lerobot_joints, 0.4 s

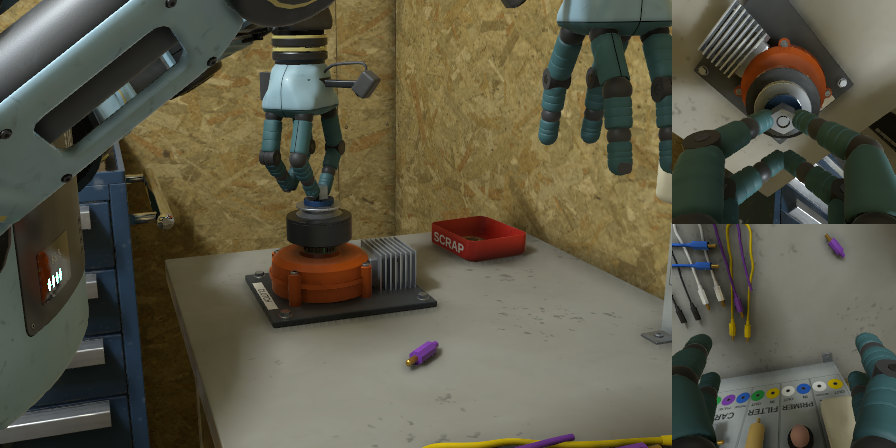R joints 132 0 -128 43 -36 99 124, 545 -62 217, 0 0 -100, 0 100 0, 112, tips 19 -66 131, 19 66 131, -19 66 131, -19 -66 131. L joints 119 68 -88 129 -63 105 -60, 335 230 130, 0 0 -100, -56 -83 0, 11, tips 19 13 129, 19 -15 131, -19 -5 126, -19 4 126. Torso joints 560. Base. Camera 279 -624 313, 10 96 -26, 99 -11 -2
{"right_j1.pos": 131.7, "right_j2.pos": -0.5, "right_j3.pos": -128.3, "right_j4.pos": 43.5, "right_j5.pos": -36.2, "right_j6.pos": 99.3, "right_j7.pos": 123.6, "right_grip.pos": 100, "right_thumb_x.pos": 18.6, "right_thumb_y.pos": -65.8, "right_thumb_z.pos": 131.2, "right_index_x.pos": 18.6, "right_index_y.pos": 65.7, "right_index_z.pos": 131.2, "right_middle_x.pos": -18.6, "right_middle_y.pos": 65.7, "right_middle_z.pos": 131.2, "right_ring_x.pos": -18.6, "right_ring_y.pos": -65.7, "right_ring_z.pos": 131.2, "left_j1.pos": 118.9, "left_j2.pos": 68.1, "left_j3.pos": -88.4, "left_j4.pos": 128.6, "left_j5.pos": -63.3, "left_j6.pos": 104.9, "left_j7.pos": -59.7, "left_grip.pos": 10, "left_thumb_x.pos": 19.1, "left_thumb_y.pos": 12.9, "left_thumb_z.pos": 129.5, "left_index_x.pos": 18.6, "left_index_y.pos": -14.6, "left_index_z.pos": 130.5, "left_middle_x.pos": -18.6, "left_middle_y.pos": -4.6, "left_middle_z.pos": 126.1, "left_ring_x.pos": -18.6, "left_ring_y.pos": 4.2, "left_ring_z.pos": 126.3, "t1.pos": 560.2, "forward.pos": 0.0, "left.pos": 0.0, "turn_left.pos": 0.0}

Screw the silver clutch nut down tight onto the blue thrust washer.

{"right_j1.pos": 131.7, "right_j2.pos": -0.4, "right_j3.pos": -128.3, "right_j4.pos": 43.6, "right_j5.pos": -36.3, "right_j6.pos": 99.2, "right_j7.pos": 123.6, "right_grip.pos": 100, "right_thumb_x.pos": 18.6, "right_thumb_y.pos": -65.8, "right_thumb_z.pos": 131.2, "right_index_x.pos": 18.6, "right_index_y.pos": 65.7, "right_index_z.pos": 131.2, "right_middle_x.pos": -18.6, "right_middle_y.pos": 65.7, "right_middle_z.pos": 131.2, "right_ring_x.pos": -18.6, "right_ring_y.pos": -65.7, "right_ring_z.pos": 131.2, "left_j1.pos": 115.5, "left_j2.pos": 68.7, "left_j3.pos": -85.2, "left_j4.pos": 127.4, "left_j5.pos": -64.9, "left_j6.pos": 106.4, "left_j7.pos": -91.9, "left_grip.pos": 0, "left_thumb_x.pos": 18.2, "left_thumb_y.pos": -23.5, "left_thumb_z.pos": 102.6, "left_index_x.pos": 18.6, "left_index_y.pos": 35.8, "left_index_z.pos": 79.0, "left_middle_x.pos": -18.6, "left_middle_y.pos": 34.0, "left_middle_z.pos": 85.5, "left_ring_x.pos": -18.6, "left_ring_y.pos": -35.5, "left_ring_z.pos": 84.4, "t1.pos": 560.6, "forward.pos": -0.2, "left.pos": -0.1, "turn_left.pos": 0.0}
